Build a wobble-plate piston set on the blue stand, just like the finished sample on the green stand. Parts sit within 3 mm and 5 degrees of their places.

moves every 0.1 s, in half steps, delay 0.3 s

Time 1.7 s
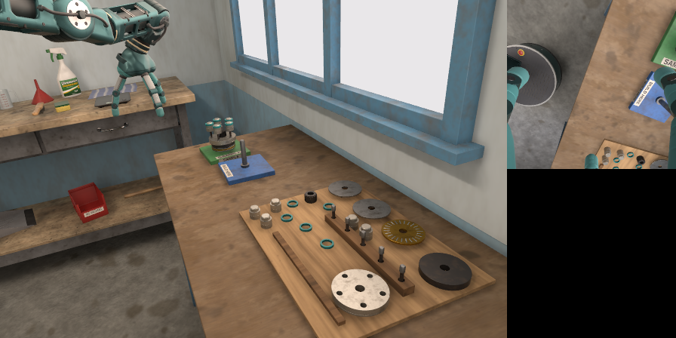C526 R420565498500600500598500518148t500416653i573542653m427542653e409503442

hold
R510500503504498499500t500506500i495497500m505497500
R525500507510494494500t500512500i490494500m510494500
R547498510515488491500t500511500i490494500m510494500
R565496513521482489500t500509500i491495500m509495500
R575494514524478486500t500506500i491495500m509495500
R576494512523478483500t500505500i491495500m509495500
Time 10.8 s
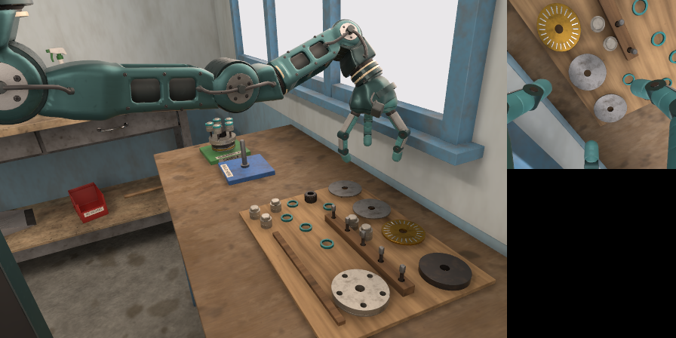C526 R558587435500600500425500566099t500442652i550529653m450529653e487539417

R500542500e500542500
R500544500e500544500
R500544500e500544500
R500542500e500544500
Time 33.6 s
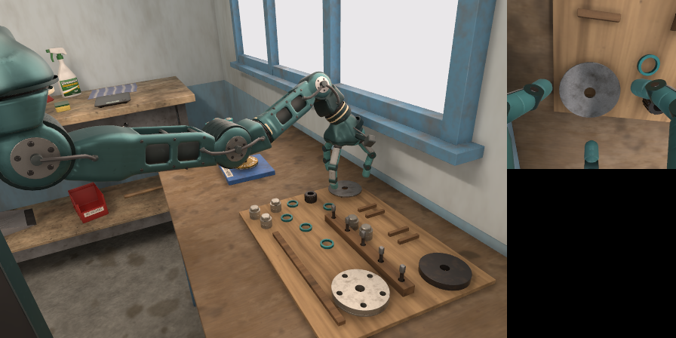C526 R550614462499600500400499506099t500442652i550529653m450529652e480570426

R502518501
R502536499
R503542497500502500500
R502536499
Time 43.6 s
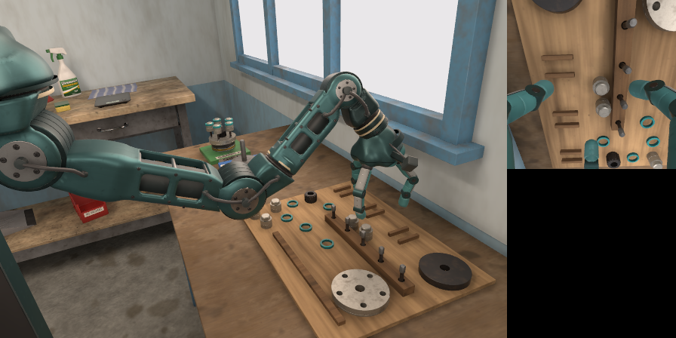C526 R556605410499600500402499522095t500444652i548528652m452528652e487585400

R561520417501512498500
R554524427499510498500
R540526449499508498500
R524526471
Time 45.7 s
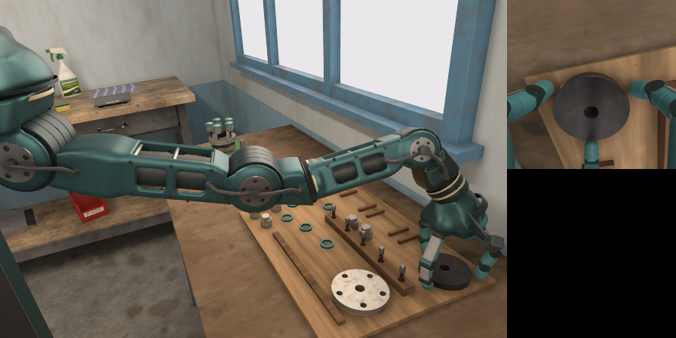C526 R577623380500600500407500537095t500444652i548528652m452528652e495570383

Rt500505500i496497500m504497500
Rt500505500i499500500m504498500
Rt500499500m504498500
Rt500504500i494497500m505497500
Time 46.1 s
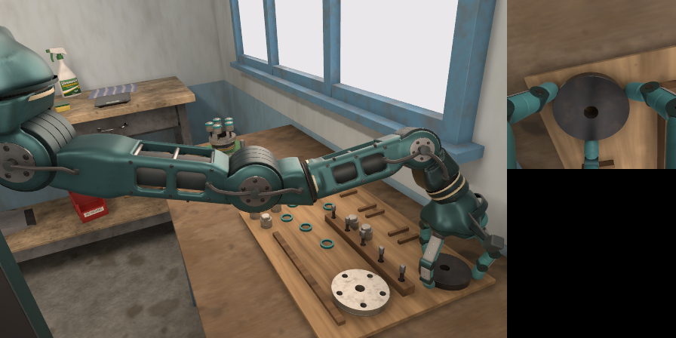C526 R577623380500600500407500537083t500450652i543525652m457525652e495570383

Rt500511499i485491498m513493498
Rt500518497i477487495m520488495
R500498500t500518496i477487494m522488494
R499490502
R498480506
R493472519500496500500
R484470537500494500500
R476468558500492500500
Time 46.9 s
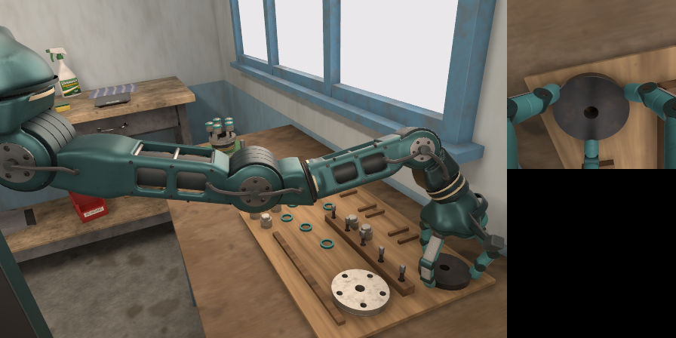C526 R577623380500600500407500538078t500453652i542524652m460523652e495571383

R470468573500490500500
R464472583500488500500
R458474590500488500500
R453474593500488500500
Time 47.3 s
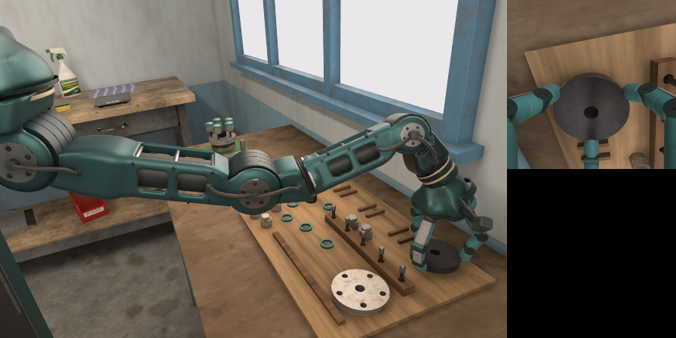C526 R574617388500600500406500534078t500453652i541524652m460523652e494574387

R451474593500486500500
R451476593500486500500
R449478592502486501500
R447478592502484501500
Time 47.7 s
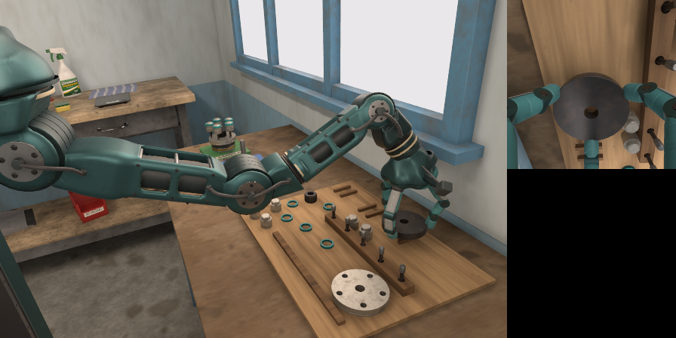C526 R566612407500600500403500525078t500453652i542524652m460523652e490580397

R446478589499484502500
R444478587499484502500
R442478586500484500500
R438480587500484500500
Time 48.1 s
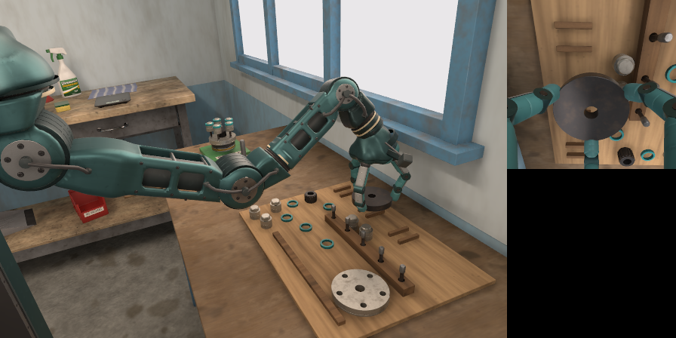C526 R556608428500600500401500514078t500453652i542524652m460523652e485583408

R436480587500484500500
R437480583502484501500
R435480582502484501500
R433480582500484500500
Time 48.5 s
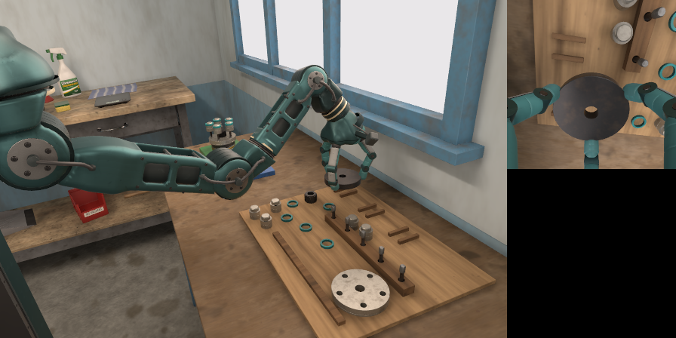C526 R543605447500600500400500502078t500453652i542524652m460523652e479583419

R432480579500484500500
R430482579500484500500
R430482579502482501500
R428482576501482502500
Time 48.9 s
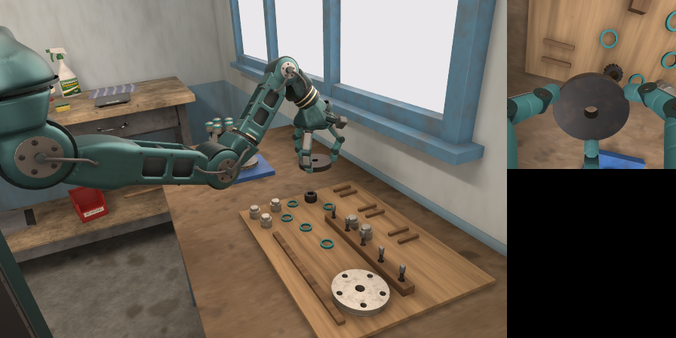C526 R530601465500600500401500490078t500453652i542524652m460523652e472583429

R427482574500484500500m522489494
R423484573500484500500m522489494
R421484572502482501500m522489494
R422482570502482501500m522489494
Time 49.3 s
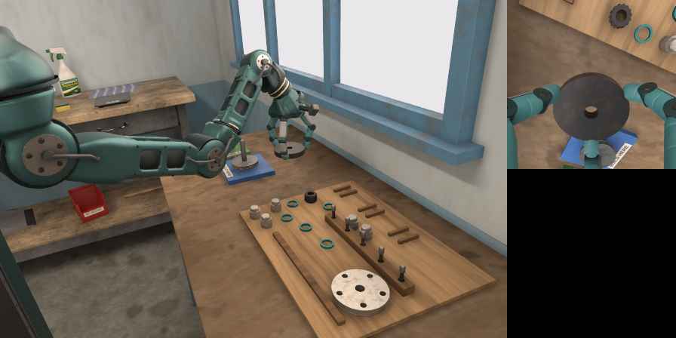C526 R515598483500600500403500477078t500453652i541524652m460523652e464580438

R421486566500482500500m522489494
R426488561500484500500m522489494
R432490554500486500500m522489494
R448494540502490501500m522489494
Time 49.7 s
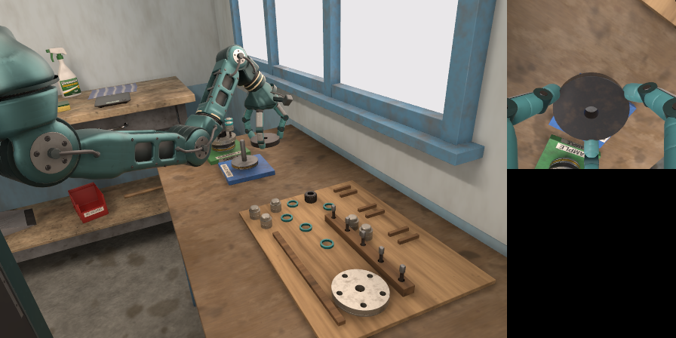C526 R498596499500600500406500465078t500453652i542524652m460523652e454576447

R467500524502492501500m522489494
R485500509m522489494
R496498501m522489494
Rm522489494
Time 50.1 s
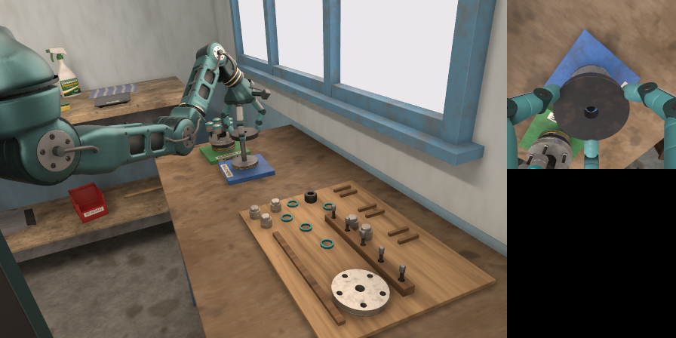C526 R484595512500600500411500455078t500453652i542524652m460523652e446573453

Rm522489494
Rm522489494
Rm522489494
R501494498m522489494
Rm522489494
Rm522489494
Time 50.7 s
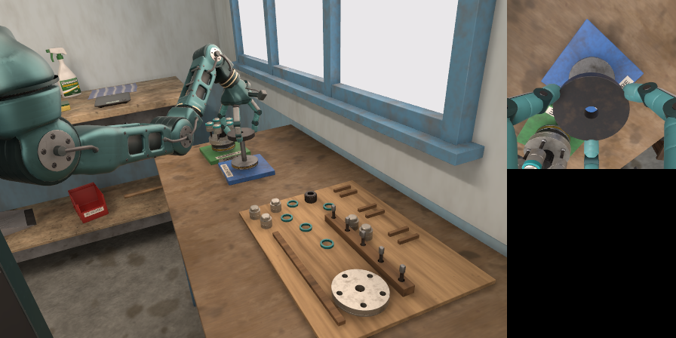C526 R482595513500600500411500453078t500453652i542524652m460523652e445573453

R499494498m522490494
Rm522490494
Rm523490494
R501500498m523490494
R499510498m523490494
R499514498m523490494
R499514498m523490494
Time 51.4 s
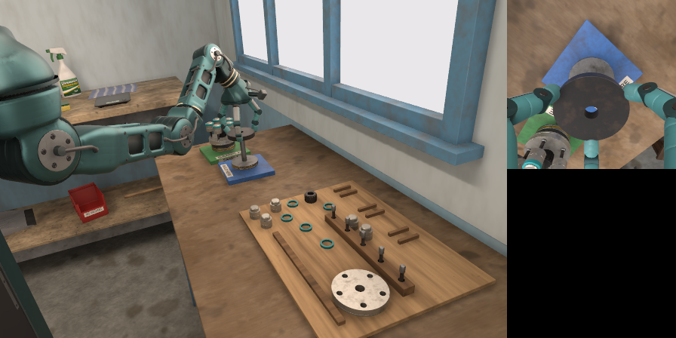C526 R482595513500600500411500453078t500453652i542524652m460523652e445573453

R501518498m523490494
R501530498i477488494m523490494
R498540499i477488494m523490494
R498542499i477488494m523490494
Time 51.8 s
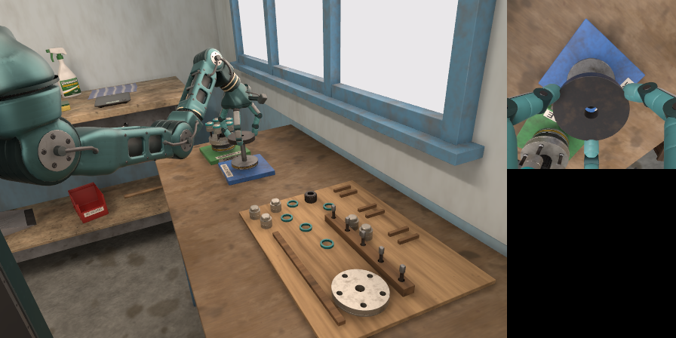C526 R482599513500600500411500453078t500453652i542524652m460523652e445575453

R498540499i477488494m523490494
R499540498i477488494m523490494
R499534498i477488494m523490494
R498522499i477488494m523490494
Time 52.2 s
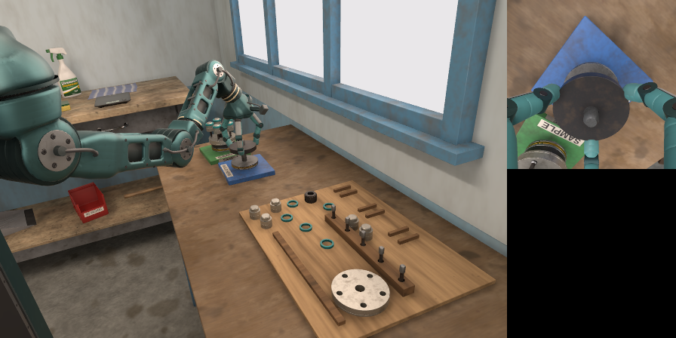C526 R482607513500600500411500453078t500453652i542524652m460523652e444580451

R498510499i477488494m523490494
Ri477488494m523490494
Ri477488494m523490494
Ri477488494m523490494
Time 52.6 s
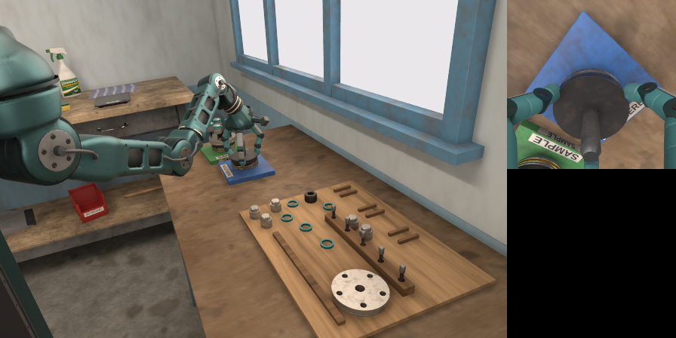C526 R482615513500600500411500453078t500453652i542524652m460523652e443584449

Ri477488494m523490494
R498498499t500508499i488494498m512495498
Rt500501500i500500501m500500501
Rt500499500i501500500m499500500
Rt500499500i501501500m499501500
Rt500498500i501501500m498501500
Rt500498500i502501500m498501500
Rt500494500i505503500m494503500
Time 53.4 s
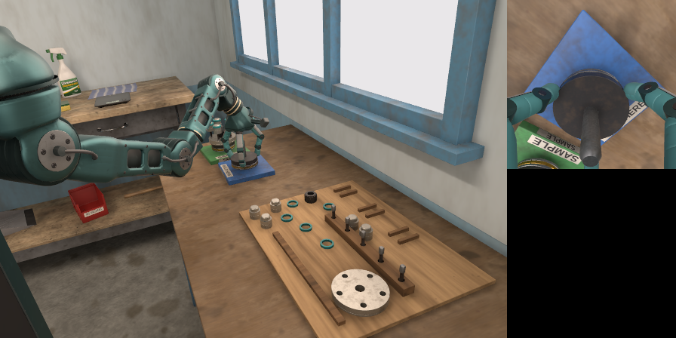C526 R482616513500600500412500453082t500451653i543525653m458524653e443585449

hold
Ri503501500
Rt500499500
hold
hold
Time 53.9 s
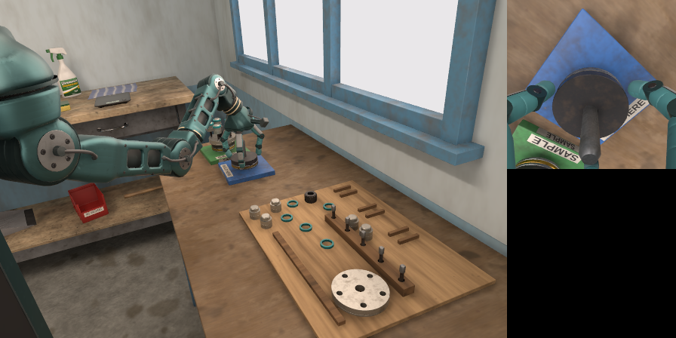C526 R482615513500600500412500453093t500445653i548528653m453527653e443585449

hold
hold
R502500501
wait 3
R500476500t500505500i496498500m504498500
R500448500
R501420498t500505500i496498500m504498500
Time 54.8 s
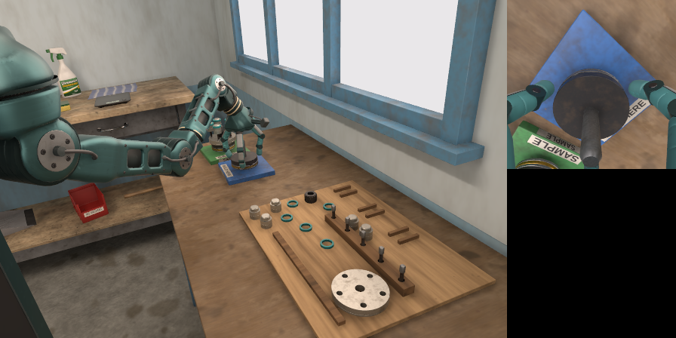C526 R482616513500600500412500453094t500445653i548528653m453527653e443584449

R504412491500502500500t500505500i496498500m504498500
R529432462499510498500t500502500
R553462431497516497500t500507499i490494499m510494499
R564484413496520499500t500501500i498499500m502499500
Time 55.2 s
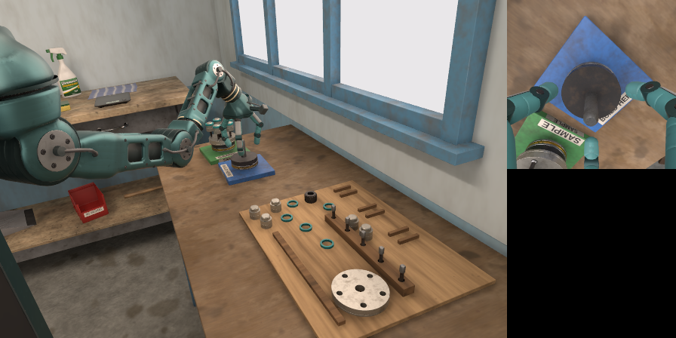C526 R482603513500600500411500454085t500450653i544526653m456525653e444579451

R564496407498522499500
R560504406499522498500
R558506406497522497500m498501500
R555508403496520499500
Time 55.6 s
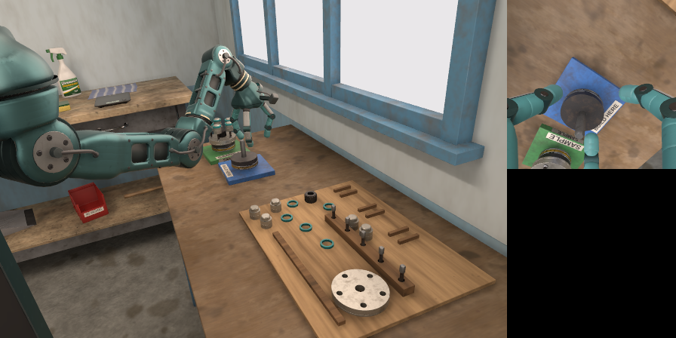C526 R493595497501600499406501465073t500454652i539522652m462522652e450579448

R555510403496518499500
R553510402497516497500
R549510401495514497500
R545510400496512499500
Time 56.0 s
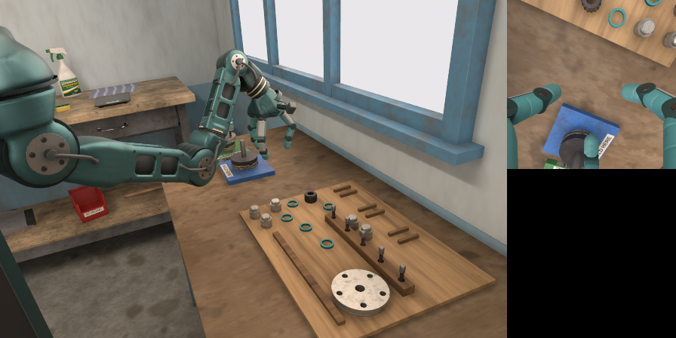C526 R505597476502600498402502480077t500453653i541523653m459523653e458587439

R543510398496512499500
R542512397497510497500
R538512396497510497500
R534512395496512499500
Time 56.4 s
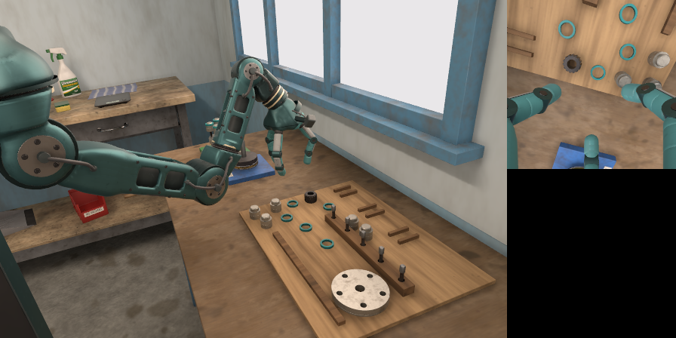C526 R515599454503600495401503490077t500453653i541523653m459523653e465593429

R534514395496514499500
R532514395496518499500
R527512396496524499500
R524510403498530499500
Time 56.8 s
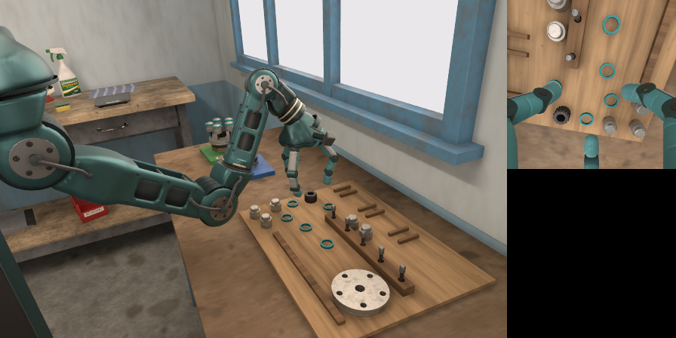C526 R523602431504600493400504499077t500453653i541523653m459523653e470598416

R520512410498534499500
R519510414496536499500
R517510413496538499500
R515510411496538499500
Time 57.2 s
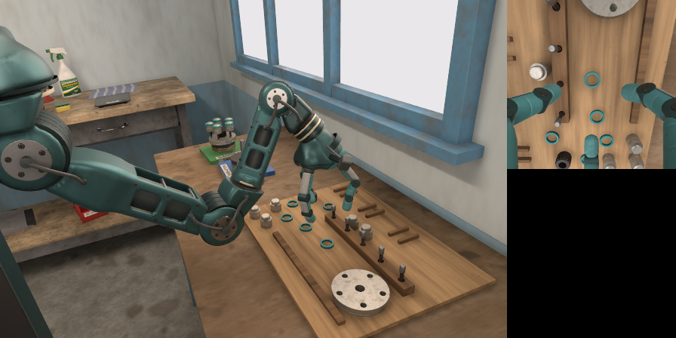C526 R528604409503600491402505518077t500453653i541523653m459523653e473601404

R514510408496538499500
R512510406498536499500
R508510405498536499500
R507508405498536501500
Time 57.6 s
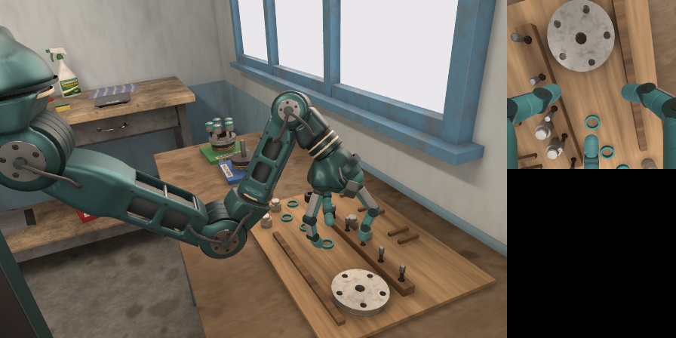C526 R531607389501599488411506545077t500453653i541523653m459523653e476603395

R505508410498532501500
R505510435498524499500
R502510459498514499500
R501508482498506499500
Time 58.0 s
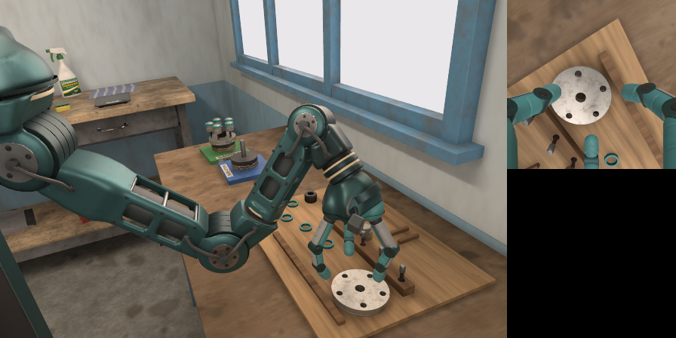C526 R532609369496599487426506567077t500453653i541523653m459524653e478602385

hold
hold
hold
hold
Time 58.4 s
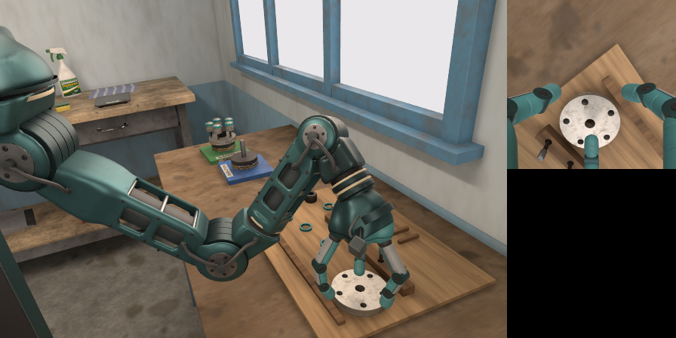C526 R533611361496599487433507574077t500453653i541523653m459524653e478602380

R505522497500490500500
R509540496500484500500
R507536496500488500500
R502522499
R500516500
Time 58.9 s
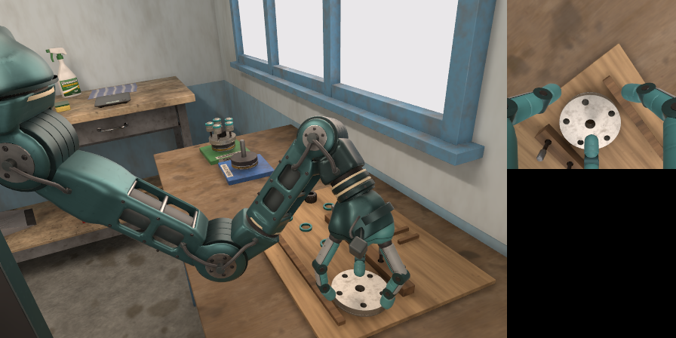C526 R533612361496599487431507572077t500453653i541523653m459524653e477604380

R502512501
R506508500
R513504499
R516500500
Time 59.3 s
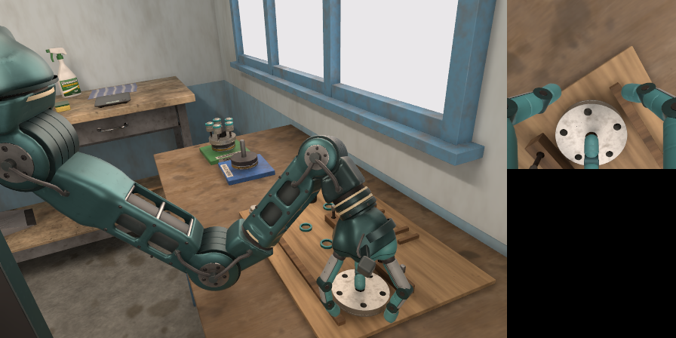C526 R534618360497599486427507568077t500453653i541523653m459523653e474607379

R516500500m498501500
R512494501
R504486501
R500472500
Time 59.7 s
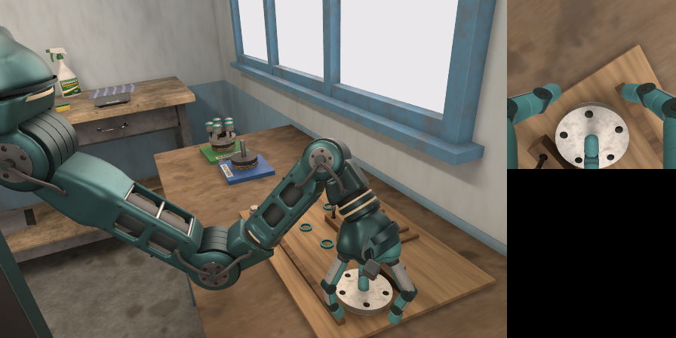C526 R536619360497599486427507568077t500453653i541523653m460523652e475606379

R500460500
R500470500
hold
hold
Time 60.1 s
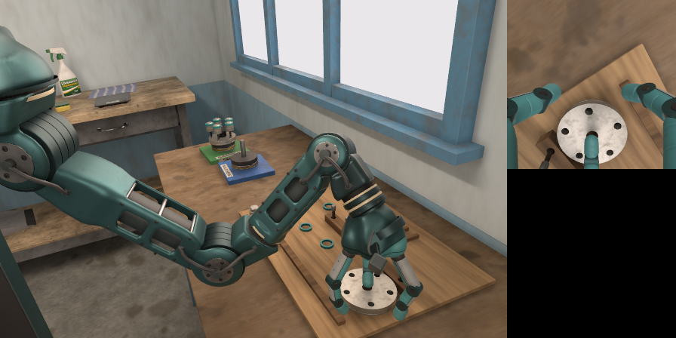C526 R537616360497599486427507568078t500453653i541523653m459524652e477604379

hold
R503500511504490499500t500494500i505503500m496503500
R506500524509482498500t500489500i510506500m491505500
R507498529511478499500t500486500i512507500m488507500
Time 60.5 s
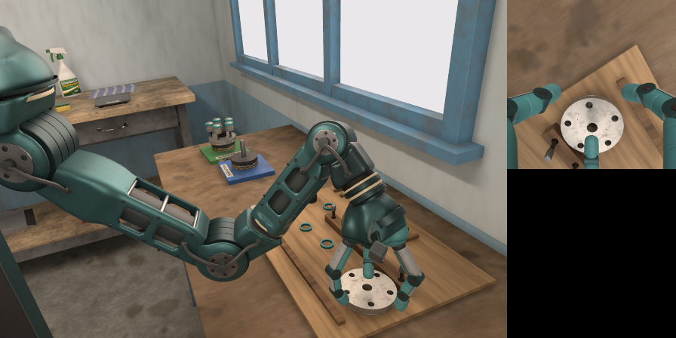C526 R538612360497599486427507568078t500453653i541523653m459524652e479602379

R505498528511476499500m491505500
R505500526513474499500t500495500
R505502526513474499500
R507506522508482500500
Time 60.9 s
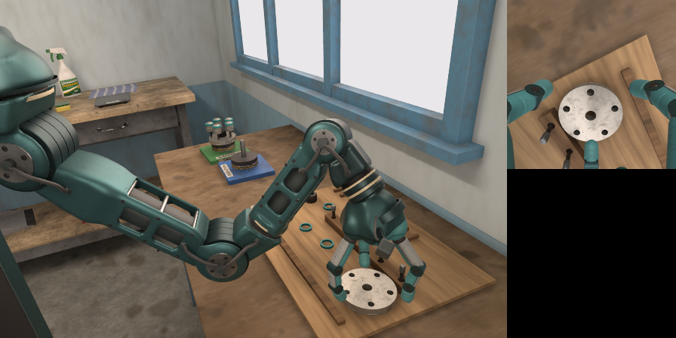C526 R539612365499600492419504558101t500441653i550529653m449529652e478602379

R504510518506490502500
R501508511504494501500
hold
hold
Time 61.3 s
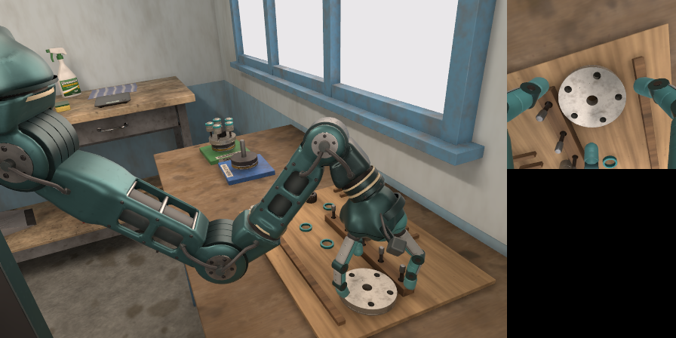C526 R540613370500600499411500545106t500438653i553531653m447531652e478602378

R498518499500496500500
R496536499500492500500
R496542499
R498536499
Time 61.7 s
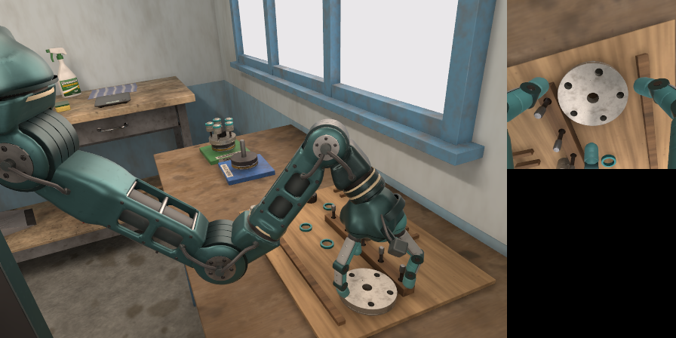C526 R540614371500600500410500543107t500438653i553531653m447531652e478603378

R499522502500498500500
hold
hold
hold
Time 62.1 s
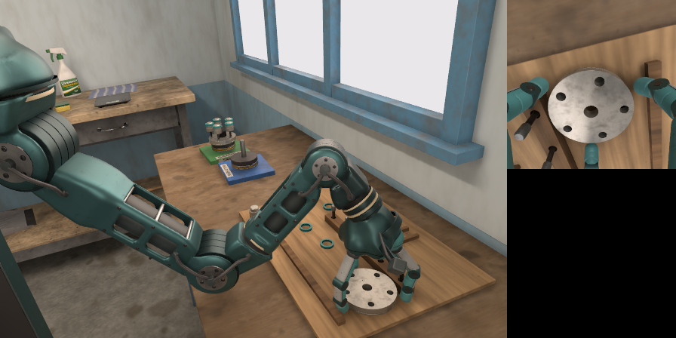C526 R540622371500600500408499540107t500438653i553531653m447531652e474607378

Rt500506500i496498500m505497500
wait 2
Ri496498500m505497500
Ri496498500
Rt500501500m504497500
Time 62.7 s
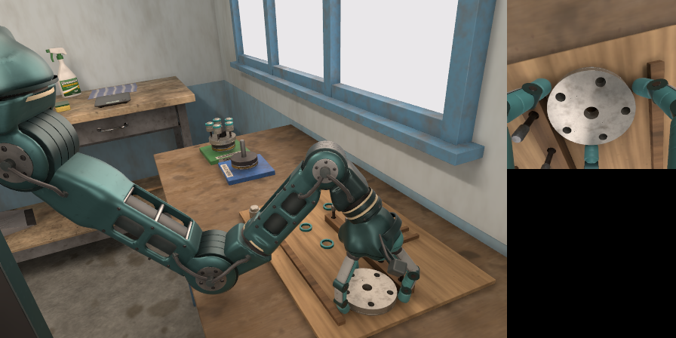C526 R540623371500600500408500539100t500442653i551529653m450529652e473608378

Rt500502500i501500500m499500500
Rt500504500
Rt500502500i496498500m504498500
Rt500508499i487492499m514492499
Rt500515498i478488497m523487496
Rt500517498i477487496m524486496
R500494500
R500484500
R500468500
R499452502
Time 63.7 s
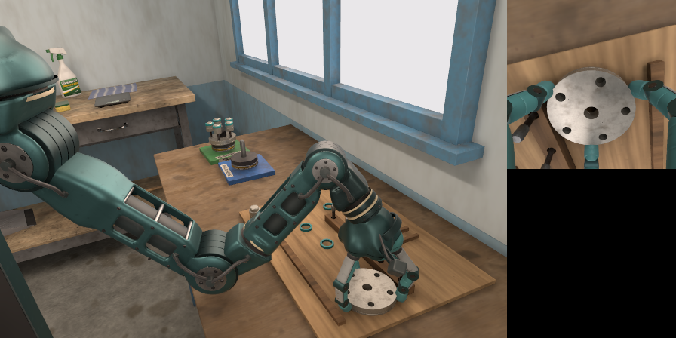C526 R540623371500600500408499539091t500446652i547527653m454527652e473608378

R501436511
R504426524500498500500
R509422546500494500500
R510428571500490500500
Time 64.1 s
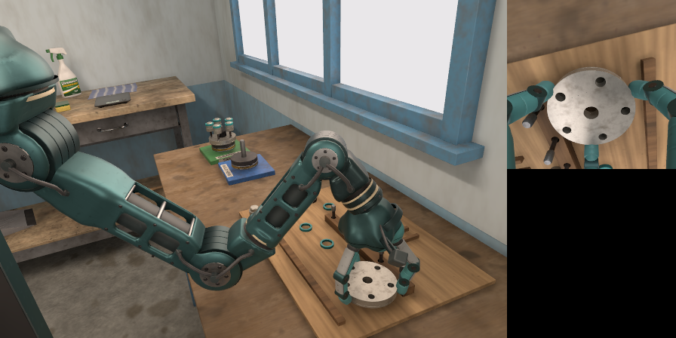C526 R540617371500600500408499539091t500446652i547527653m454527652e476605378

R508438589500488500500
R505450599500488500500
R501462606500488500500
R498472609500486500500
